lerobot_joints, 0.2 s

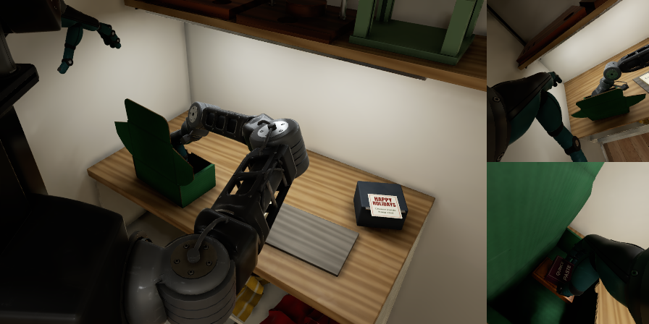R joints 94 26 -111 67 128 -41 -35, 655 -65 64, -6 7 -100, 49 87 3, 51, tips 15 12 124, 21 78 125, 4 78 126, -12 78 121. L joints 95 23 -50 88 69 -102 32, 559 65 429, 0 0 -100, -91 40 0, 96, tips 15 36 106, 21 -130 107, 4 -130 108, -13 -130 104. Torso joints 426. Base. Camera -278 -326 778, 80 4 -60, 5 -100 0
{"right_j1.pos": 93.6, "right_j2.pos": 26.0, "right_j3.pos": -111.0, "right_j4.pos": 66.8, "right_j5.pos": 127.8, "right_j6.pos": -41.1, "right_j7.pos": -35.3, "right_grip.pos": 53, "right_thumb_x.pos": 14.6, "right_thumb_y.pos": 12.3, "right_thumb_z.pos": 124.4, "right_index_x.pos": 21.0, "right_index_y.pos": 77.7, "right_index_z.pos": 125.3, "right_middle_x.pos": 3.6, "right_middle_y.pos": 77.9, "right_middle_z.pos": 125.8, "right_ring_x.pos": -12.4, "right_ring_y.pos": 78.3, "right_ring_z.pos": 121.5, "left_j1.pos": 95.4, "left_j2.pos": 22.9, "left_j3.pos": -50.4, "left_j4.pos": 87.7, "left_j5.pos": 68.9, "left_j6.pos": -102.0, "left_j7.pos": 32.5, "left_grip.pos": 100, "left_thumb_x.pos": 14.8, "left_thumb_y.pos": 36.5, "left_thumb_z.pos": 105.9, "left_index_x.pos": 21.1, "left_index_y.pos": -129.7, "left_index_z.pos": 106.7, "left_middle_x.pos": 3.8, "left_middle_y.pos": -130.2, "left_middle_z.pos": 107.9, "left_ring_x.pos": -12.7, "left_ring_y.pos": -130.3, "left_ring_z.pos": 104.2, "t1.pos": 426.2, "forward.pos": 0.0, "left.pos": 0.0, "turn_left.pos": 0.0}

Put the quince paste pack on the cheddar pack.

{"right_j1.pos": 91.8, "right_j2.pos": 25.6, "right_j3.pos": -110.9, "right_j4.pos": 66.0, "right_j5.pos": 127.4, "right_j6.pos": -40.0, "right_j7.pos": -36.2, "right_grip.pos": 37, "right_thumb_x.pos": 14.4, "right_thumb_y.pos": 36.4, "right_thumb_z.pos": 120.4, "right_index_x.pos": 20.8, "right_index_y.pos": 64.6, "right_index_z.pos": 123.2, "right_middle_x.pos": 3.8, "right_middle_y.pos": 69.0, "right_middle_z.pos": 124.1, "right_ring_x.pos": -12.2, "right_ring_y.pos": 75.2, "right_ring_z.pos": 121.1, "left_j1.pos": 95.5, "left_j2.pos": 22.8, "left_j3.pos": -50.3, "left_j4.pos": 87.5, "left_j5.pos": 68.9, "left_j6.pos": -102.0, "left_j7.pos": 32.4, "left_grip.pos": 100, "left_thumb_x.pos": 14.8, "left_thumb_y.pos": 36.7, "left_thumb_z.pos": 105.8, "left_index_x.pos": 21.0, "left_index_y.pos": -129.7, "left_index_z.pos": 106.7, "left_middle_x.pos": 3.9, "left_middle_y.pos": -129.5, "left_middle_z.pos": 108.3, "left_ring_x.pos": -12.6, "left_ring_y.pos": -130.3, "left_ring_z.pos": 104.1, "t1.pos": 424.9, "forward.pos": 0.0, "left.pos": 0.0, "turn_left.pos": 0.0}
